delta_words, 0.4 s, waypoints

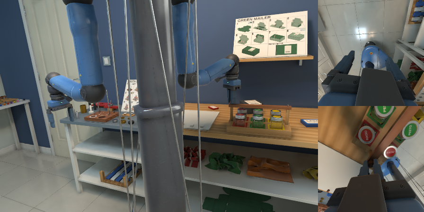R 392 323 1216, 1 100 0, 34 0 -94, 17. L -530 339 1084, 0 100 0, 63 0 78, 94. Base. Camera 1284, -2 26 97, 100 7 0

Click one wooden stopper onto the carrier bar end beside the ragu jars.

R down 5 tipaway 0 open 10 L right 0 B500500500
